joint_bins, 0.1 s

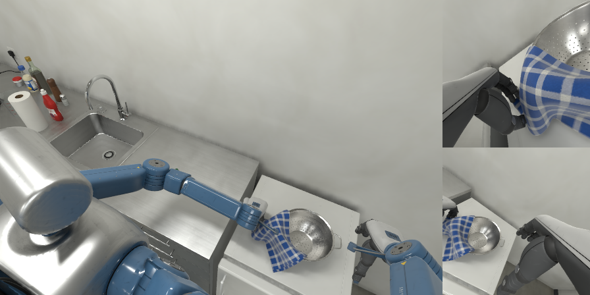R joints 20 135 -50 112 -31 25 146, 474 -720 361, 0 0 -100, 100 0 0, 136, tips 21 -15 175, 30 148 177, 6 149 178, -18 150 173, -40 147 146. L joints 61 -16 -90 77 24 -94 94, 593 -366 44, 0 -1 -100, -100 -5 0, 46, tips 21 -33 177, 34 -100 178, 9 -100 178, -14 -57 94, -30 -55 85. Torso joints 466. Camera -10 -437 1149, 63 29 -72, 45 -89 3

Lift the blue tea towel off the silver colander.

128 128 128 128 128 128 128 255 128 128 128 128 128 128 128 128 128 128 128 128 128 128 128 127 127 127 125 127 130 128 86 128 128 128 128 128 128 128 128 128 128 128 128 128 128 128 128
